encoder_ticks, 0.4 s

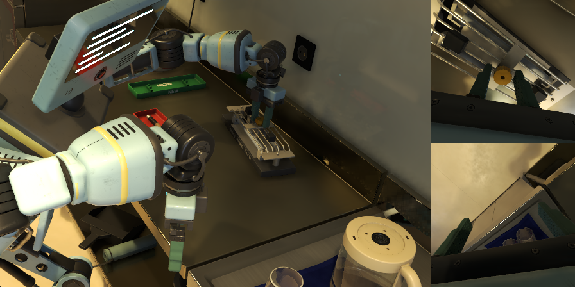R joints 24 129 33 110 131 -91 36, 424 -338 211, 0 0 -100, 0 100 0, 110. L joints 141 40 -96 64 -81 98 65, 647 350 89, 0 0 -100, 67 -74 0, 37. Torso joints 247. Base. Camera 415 -1079 881, 6 85 -53, 99 -1 11
2323,3513,2429,3300,3539,1014,2461,110,3656,2505,954,2771,1122,3162,2793,37,247,0,0,2048

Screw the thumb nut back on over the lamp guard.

2321,3513,2428,3301,3538,1016,2461,110,3669,2501,925,2766,1142,3152,3380,37,248,0,0,2048
